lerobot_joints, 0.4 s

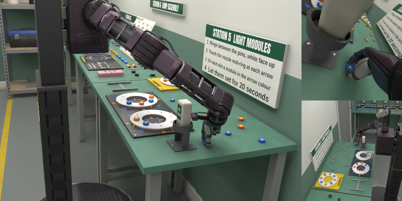R joints 48 76 -83 61 142 -61 -111, 370 -454 794, 0 0 -100, 35 94 0, 17, tips 13 25 104, 20 55 105, 5 55 105, -8 33 50, -18 33 45. Torso joints 674. Base. Camera -170 -1339 1303, 33 88 -34, 94 -34 4
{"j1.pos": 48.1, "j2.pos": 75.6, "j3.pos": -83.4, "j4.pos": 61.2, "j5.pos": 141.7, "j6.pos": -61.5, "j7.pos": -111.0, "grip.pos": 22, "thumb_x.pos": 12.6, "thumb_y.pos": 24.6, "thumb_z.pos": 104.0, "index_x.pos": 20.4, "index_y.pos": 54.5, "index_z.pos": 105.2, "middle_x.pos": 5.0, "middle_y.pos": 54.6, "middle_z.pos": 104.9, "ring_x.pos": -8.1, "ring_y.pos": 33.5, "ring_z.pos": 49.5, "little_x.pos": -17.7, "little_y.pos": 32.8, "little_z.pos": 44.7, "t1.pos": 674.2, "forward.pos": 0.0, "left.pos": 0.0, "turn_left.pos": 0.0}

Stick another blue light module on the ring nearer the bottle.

{"j1.pos": 53.4, "j2.pos": 82.3, "j3.pos": -81.3, "j4.pos": 77.8, "j5.pos": 133.3, "j6.pos": -61.9, "j7.pos": -100.5, "grip.pos": 3, "thumb_x.pos": 13.1, "thumb_y.pos": 36.2, "thumb_z.pos": 100.8, "index_x.pos": 19.5, "index_y.pos": 49.0, "index_z.pos": 103.9, "middle_x.pos": 4.9, "middle_y.pos": 48.4, "middle_z.pos": 102.8, "ring_x.pos": -8.1, "ring_y.pos": 34.5, "ring_z.pos": 47.5, "little_x.pos": -17.7, "little_y.pos": 33.8, "little_z.pos": 43.7, "t1.pos": 674.2, "forward.pos": -0.1, "left.pos": 0.0, "turn_left.pos": 0.0}
